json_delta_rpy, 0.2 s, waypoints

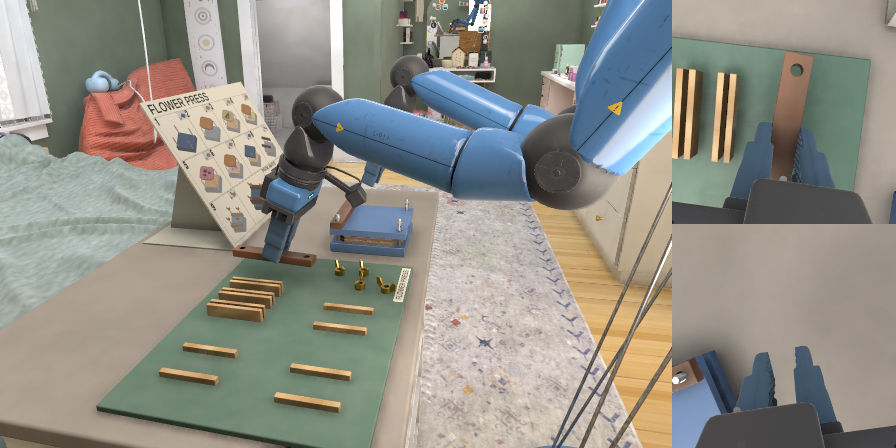R 538 -313 82, 34 -7 -94, -20 -98 0, 20. L 624 30 57, 35 -2 -94, -7 -100 -1, 21. Base. Camera 354 680 362, 24 -90 -36, -97 -25 -2

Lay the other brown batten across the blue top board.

{"left": {"position": {"x": -8.1, "y": -9.9, "z": 7.6}, "rotation": {"roll": 1.1, "pitch": -0.3, "yaw": -8.5}, "grip": 0.12}, "base": {"forward": 0.1, "left": -0.1, "turn_left": 0.0}}
